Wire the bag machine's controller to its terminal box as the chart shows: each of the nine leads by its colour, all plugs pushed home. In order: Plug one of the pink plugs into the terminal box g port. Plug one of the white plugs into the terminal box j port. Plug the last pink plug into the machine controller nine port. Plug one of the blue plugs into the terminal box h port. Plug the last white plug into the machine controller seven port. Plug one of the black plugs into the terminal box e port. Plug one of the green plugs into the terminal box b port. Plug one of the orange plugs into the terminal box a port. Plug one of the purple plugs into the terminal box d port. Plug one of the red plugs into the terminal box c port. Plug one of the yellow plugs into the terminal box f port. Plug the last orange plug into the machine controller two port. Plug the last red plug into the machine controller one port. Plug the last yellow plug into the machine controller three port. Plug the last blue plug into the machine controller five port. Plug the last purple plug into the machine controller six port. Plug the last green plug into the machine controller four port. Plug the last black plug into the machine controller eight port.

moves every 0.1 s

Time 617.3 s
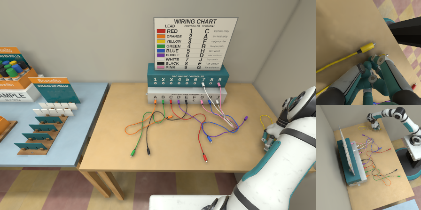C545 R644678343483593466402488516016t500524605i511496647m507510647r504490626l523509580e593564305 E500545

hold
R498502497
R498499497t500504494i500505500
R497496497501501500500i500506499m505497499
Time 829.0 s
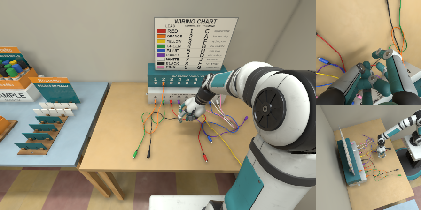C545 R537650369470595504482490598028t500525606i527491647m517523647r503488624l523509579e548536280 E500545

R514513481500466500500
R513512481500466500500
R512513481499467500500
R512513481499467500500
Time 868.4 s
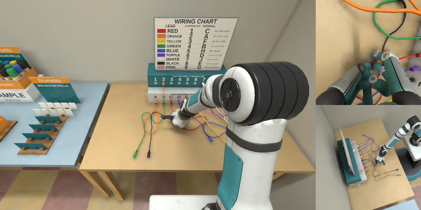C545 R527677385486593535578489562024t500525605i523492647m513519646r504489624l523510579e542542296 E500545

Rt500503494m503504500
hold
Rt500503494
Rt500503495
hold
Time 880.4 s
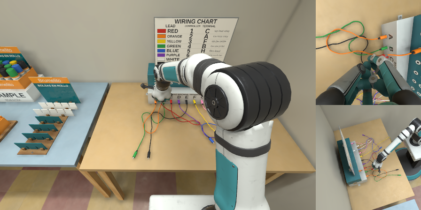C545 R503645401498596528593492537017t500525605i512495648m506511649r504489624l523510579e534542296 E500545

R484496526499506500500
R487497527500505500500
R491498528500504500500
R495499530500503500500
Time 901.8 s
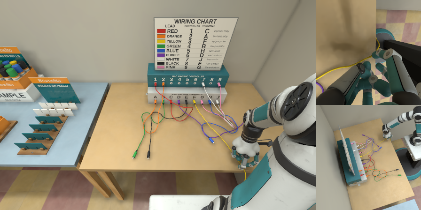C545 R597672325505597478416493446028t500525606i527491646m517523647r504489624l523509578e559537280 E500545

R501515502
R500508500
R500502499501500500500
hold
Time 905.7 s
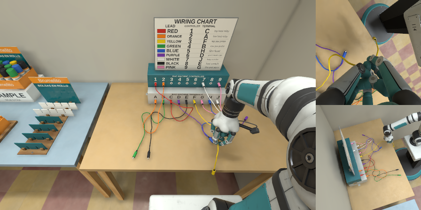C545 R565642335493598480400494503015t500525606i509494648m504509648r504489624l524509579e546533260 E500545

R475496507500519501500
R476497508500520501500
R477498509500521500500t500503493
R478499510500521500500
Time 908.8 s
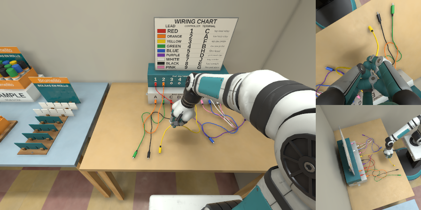C545 R522639356479598505492494599015t500525605i509494648m504510648r504489625l523510579e545533263 E500545

R506479505500519500500
R507481506500521500500t500503494
R508484507500523500500
R508487507500524500500t500503495
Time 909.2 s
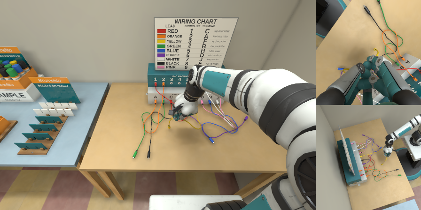C545 R525632359482598511525494597015t500525606i509494648m504510648r504489624l524509579e546533258 E500545

R508491508500525500500
R508493509500526500500
R508495509500527500500t500503494
R508496509500527500500t500503493
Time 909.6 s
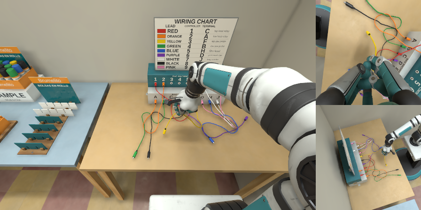C545 R528629363488598517561494579015t500525605i509494648m504510648r504489625l523510579e546533258 E500545

R508496510501527500500t500503494
R507496511501527500500
R507496510500527500500t500503495
R507497510500526500500
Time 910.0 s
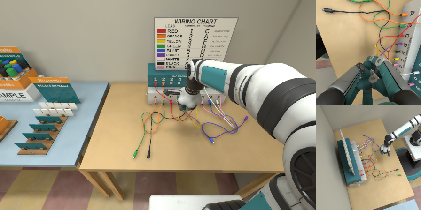C545 R531628368496598520587494548015t500525605i509494648m504510648r504489625l523509579e546533260 E500545

R506497509500522500500
R505497507500517500500t500503494
R504498503500509500500
R502499500501503500500
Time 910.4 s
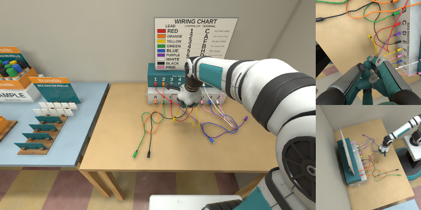C545 R533627371500598521595494529015t500525605i509494648m504510648r504489625l523510579e545533262 E500545

R501499499
R501499499500500500500t500503495
hold
hold
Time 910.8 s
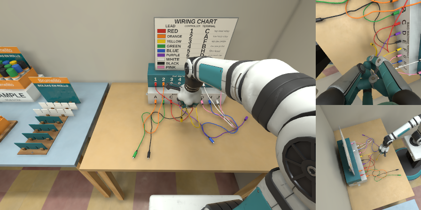C545 R533627371500598521596494529015t500525605i509494648m504510648r504489625l523510579e545533262 E500545

Rt500503494
Rt500503493
Rt500503494
hold
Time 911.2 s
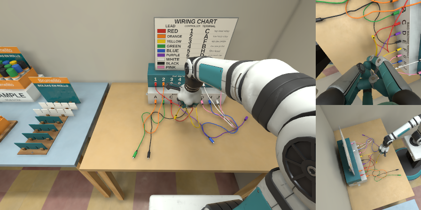C545 R533627371500598521596494529015t500525605i509494648m504510648r504489625l524509579e545533262 E500545

Rt500503495
hold
hold
Rt500503494
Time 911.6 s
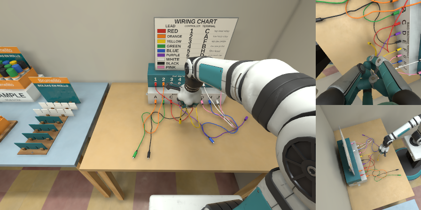C545 R533627371500598521596494529015t500525605i509494648m504510648r504489625l523510579e545533262 E500545

Rt500503493
Rt500503494
hold
Rt500503495
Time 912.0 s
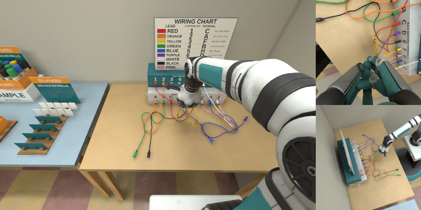C545 R533627371500598521596494529016t500524606i509494648m504510648r504489624l524509579e545533262 E500545

hold
hold
Rt500503494
Rt500503494
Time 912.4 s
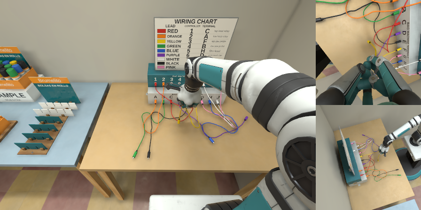C545 R533627371500598521596494529015t500525605i509494648m504510648r504489625l523510579e545533262 E500545

hold
Rt500503494
Rt500503495
hold
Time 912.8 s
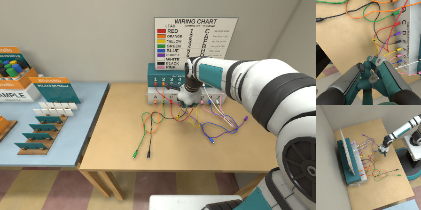C545 R533627371500598521596494529015t500525605i509494648m504510648r504489625l523509579e545533262 E500545

hold
Rt500503494
Rt500503493
Rt500503494
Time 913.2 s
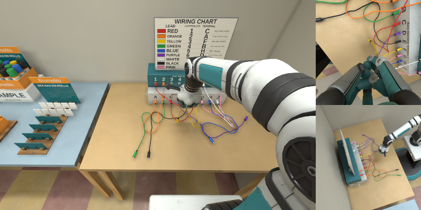C545 R533627371500598521596494529015t500525605i509494648m504510648r504489625l523510579e545533262 E500545

hold
Rt500503495
hold
hold
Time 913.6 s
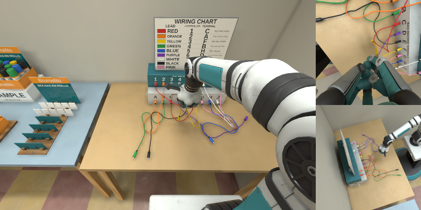C545 R533627371500598521596494529015t500525605i509494648m504510648r504489625l523510579e545533262 E500545

Rt500503494
Rt500503493
Rt500503494
hold
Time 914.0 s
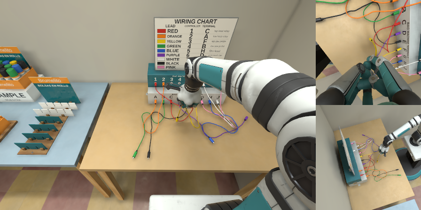C545 R533627371500598521596494529015t500524605i509494648m504510648r504489625l524509579e545533262 E500545

Rt500503495
hold
hold
Rt500503494
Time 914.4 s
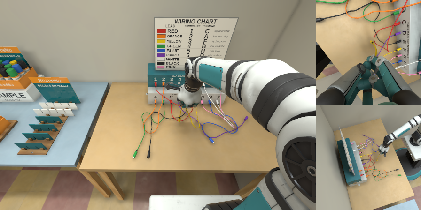C545 R533627371500598521596494529015t500525605i509494648m504510648r504489625l523510579e545533262 E500545

Rt500503494
hold
R501500504t500503494
R501502512t500503495
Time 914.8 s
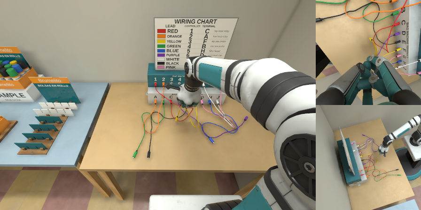C545 R533627373500598521596494529015t500524606i509494648m504510648r504489624l524509579e545533263 E500545

R501505520
R501506524
R501507523t500503494
R501510521t500503493
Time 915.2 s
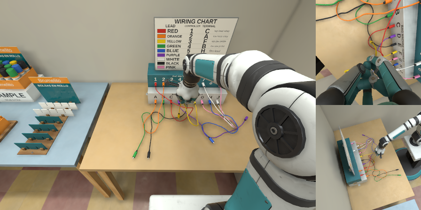C545 R533631383500598520596494529015t500525605i509494648m504510648r504489625l523510579e544534273 E500545

R501514514t500503494
R501519503
R501519491t500503495
R501515483
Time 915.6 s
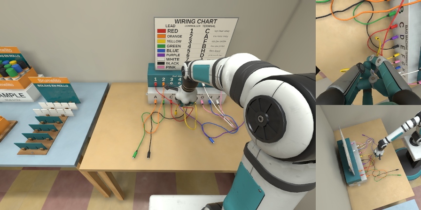C545 R533639383500598521596494529015t500525605i509494648m504510648r504489625l523509579e544535278 E500545

R501512478
R501512476t500503494
R501512477t500503493
R501514478t500503494
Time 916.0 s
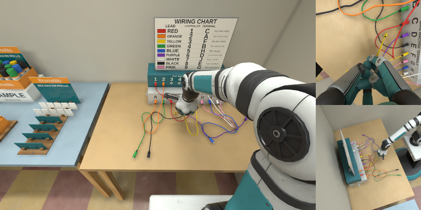C545 R533645373500598521596494529015t500525605i509494648m504510648r504489625l523510579e544534272 E500545

R501515479
R501516480t500503495
R501517481
R501518482
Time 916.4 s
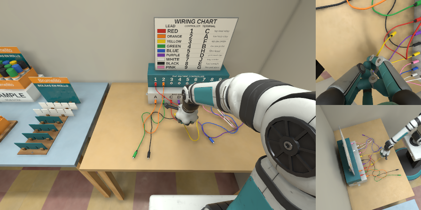C545 R533653365500598521596494529015t500525605i509494648m504510648r504489625l523510579e544534269 E500545

R501518483t500503494
R500519484t500503494
R500521486
R501522487t500503494
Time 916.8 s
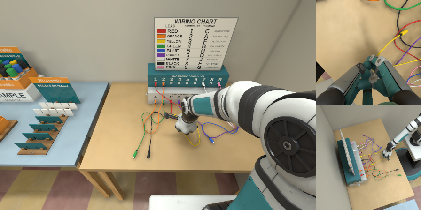C545 R533662359500598521596493529015t500524605i509494648m504510648r504489625l524509579e544534269 E500545

R501521488t500503495
R501518489
R501513492
R501506496t500503494
